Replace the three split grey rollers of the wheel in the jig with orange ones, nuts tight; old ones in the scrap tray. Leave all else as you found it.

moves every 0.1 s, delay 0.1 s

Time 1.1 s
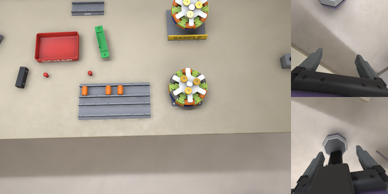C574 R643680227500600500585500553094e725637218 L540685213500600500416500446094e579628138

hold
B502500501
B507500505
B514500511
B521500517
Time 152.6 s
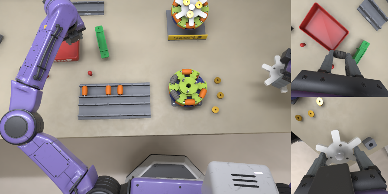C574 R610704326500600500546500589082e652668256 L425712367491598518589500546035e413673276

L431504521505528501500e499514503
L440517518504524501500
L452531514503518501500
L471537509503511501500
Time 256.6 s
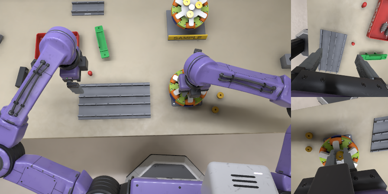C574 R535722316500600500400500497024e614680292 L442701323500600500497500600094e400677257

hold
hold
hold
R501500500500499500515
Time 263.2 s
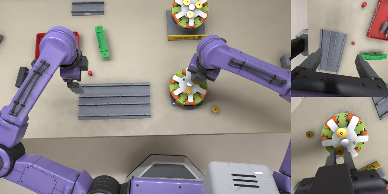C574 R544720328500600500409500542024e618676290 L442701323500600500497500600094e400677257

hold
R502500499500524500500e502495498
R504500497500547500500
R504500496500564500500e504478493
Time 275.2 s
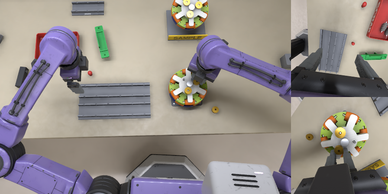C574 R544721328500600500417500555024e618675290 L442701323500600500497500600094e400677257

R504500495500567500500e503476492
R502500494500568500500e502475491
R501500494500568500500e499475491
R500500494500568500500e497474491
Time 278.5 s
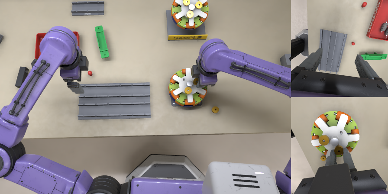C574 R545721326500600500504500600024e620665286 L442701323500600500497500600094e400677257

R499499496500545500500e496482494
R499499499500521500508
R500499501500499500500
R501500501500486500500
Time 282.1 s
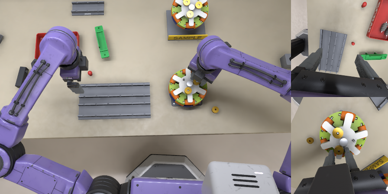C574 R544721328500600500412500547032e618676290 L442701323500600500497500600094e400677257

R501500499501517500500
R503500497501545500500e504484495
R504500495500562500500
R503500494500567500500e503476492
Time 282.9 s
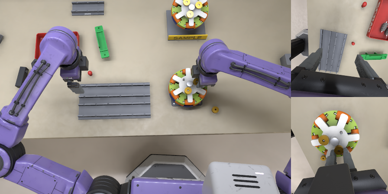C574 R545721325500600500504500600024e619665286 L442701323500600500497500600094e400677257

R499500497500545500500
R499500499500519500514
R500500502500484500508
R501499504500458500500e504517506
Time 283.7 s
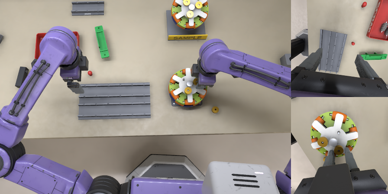C574 R545721326500600500501500600032e619664286 L442701323500600500497500600094e400677257

R500500502500477500500
R500500502500475500500e500511504
R499500503500462500500
R497500504500448500500e499522507
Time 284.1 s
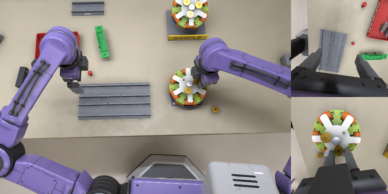C574 R545721326500600500471500596032e619667287 L442701323500600500497500600094e400677257

R496500505500437500500e497526508
R496500504500437500500e495525508
R497501502500455500500
hold
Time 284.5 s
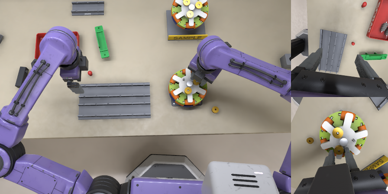C574 R544721328500600500412500548032e618676290 L442701323500600500497500600094e400677257

R500500500
hold
R500500500500500500500
hold
R500500500500504500489
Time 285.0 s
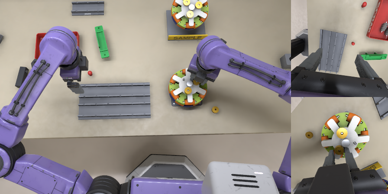C574 R544721328500600500409500542032e618677290 L442701323500600500497500600094e400677257

R502500499500523500500
R504500497500545500500e504484495
R504500495500561500500e504478493
R503500495500567500500e503476492
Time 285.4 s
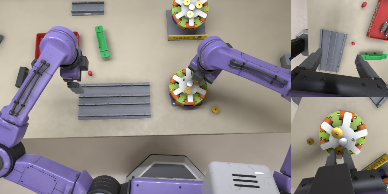C574 R545721328500600500428500570024e619674289 L442701323500600500497500600094e400677257

R502500494500568500500e502474491
R501500494500568500500e499474491
R500500494500568500500e497473491
R499499495500565500500e495474491
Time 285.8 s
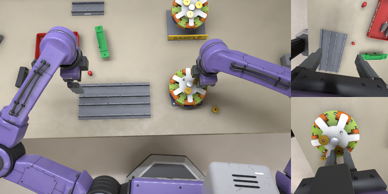C574 R545721325500600500504500600024e620665286 L442701323500600500497500600094e400677257

R499499497500545500500e496482494
R499499499500519500515
R500499502500483500508
R501499504500458500500e503517506
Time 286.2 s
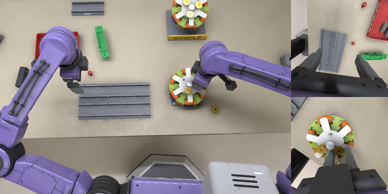C574 R545721324500600500545500589031e618659284 L442701323500600500497500600094e400677257

R502500504500454500500e504520507
R501501503500463500500e502516506
R500500503500473500500
R500500502500477500500
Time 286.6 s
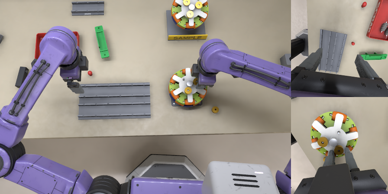C574 R545721326500600500501500600032e619664286 L442701323500600500497500600094e400677257

R500500502500478500500
R500500502500475500500e500511504
R499500503500462500500
R498500504500447500500e498521507
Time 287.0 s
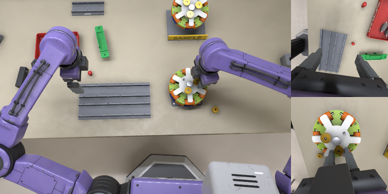C574 R545721327500600500465500594032e619668287 L442701323500600500497500600094e400677257

R497500505500437500500e496525508
R496500504500437500500e495526508
R497500503500455500500
R499501501501481500489
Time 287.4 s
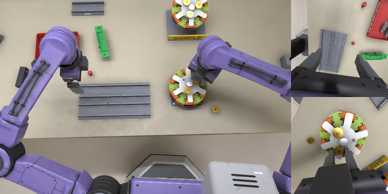C574 R544721328500600500415500553032e618675290 L442701323500600500497500600094e400677257

R501500499501517500500
R503500496501545500500e504483495
R504500495500562500500e504477493
R503500494500567500500e503476492
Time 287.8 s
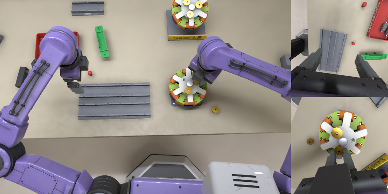C574 R545721327500600501436500577024e619672289 L442701323500600500497500600094e400677257

R502500494500568500500e501473491
R501500494500568500500e499474491
R500500494500568500500e497474491
R499500495500564500500e496475491
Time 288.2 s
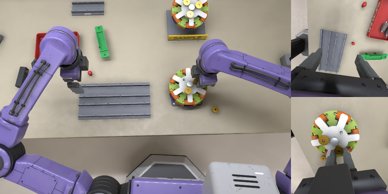C574 R545721325500600501515499599024e619663285 L442701323500600500497500600094e400677257

R499500497500545500500e496482494
R499500499500519500515
R500500502500484500508
R501500504500455500500e504518506
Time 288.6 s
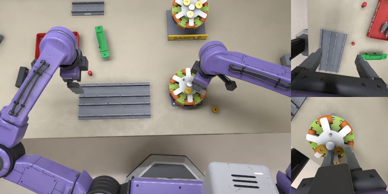C574 R545721324501600500545499589032e618659284 L442701323500600500497500600094e400677257

R502500506499438500500e505526509
R501500506500433500500e503528510
R499500506500432500500e500526509
R498500506500432500500e498527509
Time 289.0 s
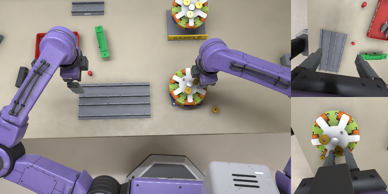C574 R545721326500600500469500595032e619668287 L442701323500600500497500600094e400677257

R497500505500432500500e495525509
R496500504500436500500e495524508
R497501502500455500500
R498500501501481500489
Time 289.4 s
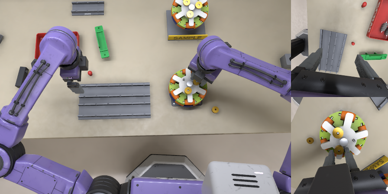C574 R544721328500600500415500552032e618675290 L442701323500600500497500600094e400677257

R501500499501517500500
R503500497501545500500e503483495
R504500496500562500500
R503500495500567500500e503476492
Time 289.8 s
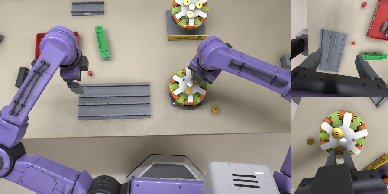C574 R545721328500600501429500570024e619674289 L442701323500600500497500600094e400677257

R502500494500568500500e502475491
R501500494500568500500e500475491
R500500494500568500500e498474491
R499500495500564500500e496475491
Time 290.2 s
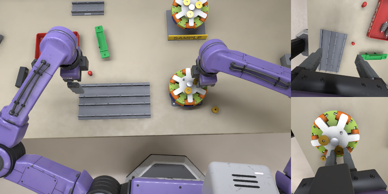C574 R545721325500600500504500600024e619665286 L442701323500600500497500600094e400677257

R499500497500545500500
R500499499500519500514
R501499502500484500508
R501499504500458500500e504517506
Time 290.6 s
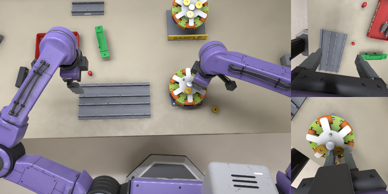C574 R545721324500600500545500589032e618659284 L442701323500600500497500600094e400677257

R501500504500454500500e504519507
R501501503500463500500e503517506
R500500503500473500500
R500500502500476500500
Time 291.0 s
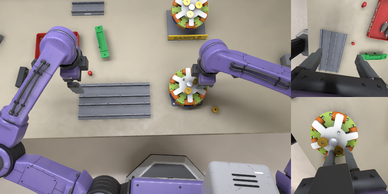C574 R545721326500600500498500600032e619665286 L442701323500600500497500600094e400677257

R500500502500477500500
R500500502500475500500
R499500503500463500500e499516506
R498500504500448500500
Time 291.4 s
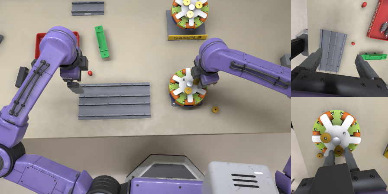C574 R545721326500600500471500596032e619667287 L442701323500600500497500600094e400677257

R496500505500437500500e496526509
R496500504500436500500e495525508
R497501502500455500500
hold
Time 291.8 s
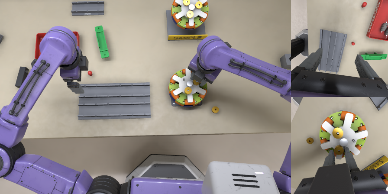C574 R544721328500600500415500552032e618675290 L442701323500600500497500600094e400677257

R500500500501494500500
R500500500
R500500500500500500500
hold
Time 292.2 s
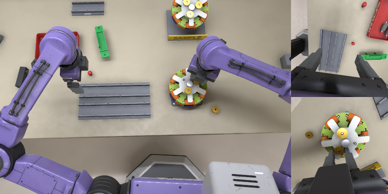C574 R544721328500600500409500542032e618677290 L442701323500600500497500600094e400677257

R500500500
R500500500500504500489
R502500499500523500500
R503500497500545500500e503483495
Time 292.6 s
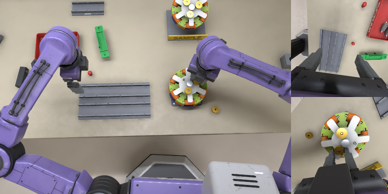C574 R544721328500600500411500545024e618677290 L442701323500600500497500600094e400677257

R504500495500562500500
R503500494500567500500e503476492
R502500494500568500500e502474491
R501500494500568500500e500477492
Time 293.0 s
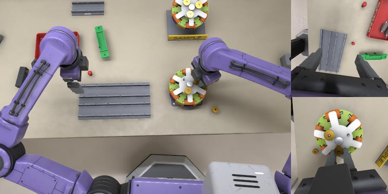C574 R545721327500600500463500593024e619669288 L442701323500600500497500600094e400677257

R500499494500568500500e498475491
R499499495500564500500e496475491
R499499497500545500500e496482494
R499499499500519500514
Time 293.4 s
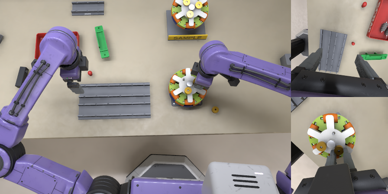C574 R545721324500600500541500591024e619661285 L442701323500600500497500600094e400677257

R500499502500484500508
R501500504500458500500e503516506
R502500504500454500500e504519506
R501500503500463500500e503516505
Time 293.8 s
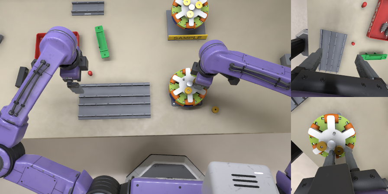C574 R545721325500600500523500597032e619661285 L442701323500600500497500600094e400677257

R501500502500473500500
R500500502500477500500
R500500502500477500500
R500500502500475500500
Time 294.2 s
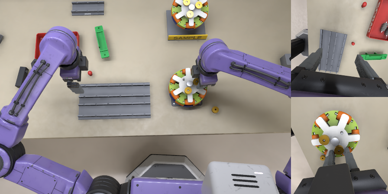C574 R545721326500600500487500599032e620666286 L442701323500600500497500600094e400677257

R499500503500462500500e499517506
R498500504500448500500
R496500505500437500500e496526509
R496501504500437500500e495525508
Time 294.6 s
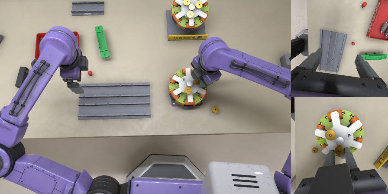C574 R545721327500600500441500581032e619670288 L442701323500600500497500600094e400677257

R497501503500455500500
R499500501501481500489
R501499499501516500500
R503500497500545500500e503483495
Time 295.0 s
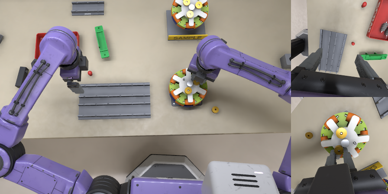C574 R544721328500600500411500545024e618677290 L442701323500600500497500600094e400677257

R504500495500562500500
R503500495500567500500e503476492
R502500494500568500500e501475492
R501500494500568500500e499475492
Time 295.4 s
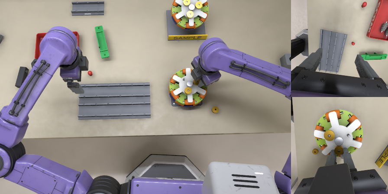C574 R545721326500600501473500596024e620668287 L442701323500600500497500600094e400677257

R500500494500568500500e497473491
R499500495500564500500e496475491
R499500496500545500500
R500500499500519500514
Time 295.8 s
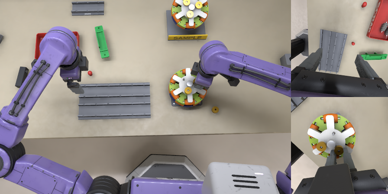C574 R545721324500600501541499591024e619661285 L442701323500600500497500600094e400677257

R501500502500484500508
R501500504500458500500e504517506
R501500504500454500500e503519507
R501500504500463500500e502516506
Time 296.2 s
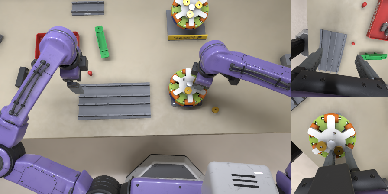C574 R545721325500600500522500597032e619661285 L442701323500600500497500600094e400677257

R500500503500473500500e501511504
R500499502500477500500
R500500501500477500500
R500500502500475500500
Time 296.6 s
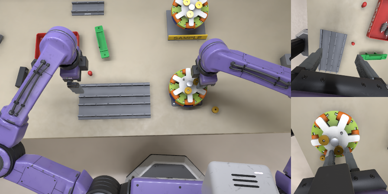C574 R545721326500600500487500599032e619666287 L442701323500600500497500600094e400677257

R499500503500462500500e498516506
R498500505500448499500
R496500505500437500500e496527509
R496500504500437500500e495525508
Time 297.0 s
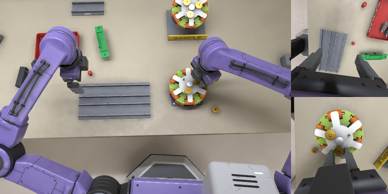C574 R545721328500600500433500574032e619672289 L442701323500600500497500600094e400677257

R497500502500455500500
R499500501501481500489
R501500499501516500500
R503500497500545500500e504484495
